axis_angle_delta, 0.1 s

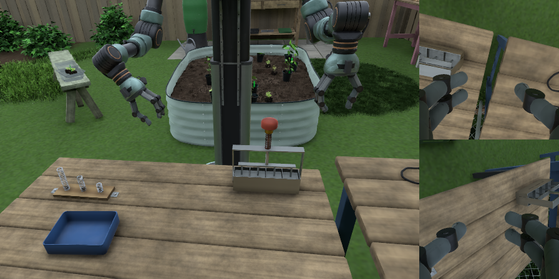R 519 -186 201, 8 59 -80, 12 80 59, 46, tips 0 -36 146, 12 27 147, -12 27 147. L 531 379 271, 5 1 -100, -22 98 0, 56, tips 0 39 145, 12 -33 146, -12 -33 146. Base. Camera 1347 181 618, -84 -18 -50, -19 98 -4

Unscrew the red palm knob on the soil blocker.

right position: 2.5 0.2 1.0; rotation: -0.64 -0.56 0.53 19.0; gripper: 3.7; thumb: 0.0 0.5 0.0; index: 0.0 -0.1 0.0; middle: 0.0 -0.1 0.0
left position: 2.9 -5.9 0.4; rotation: 0.00 0.05 -1.00 24.5; gripper: 5.4; thumb: 0.0 0.1 0.0; index: 0.0 -0.6 0.0; middle: 0.0 -0.6 0.0
base: 0.0 0.0 0.0
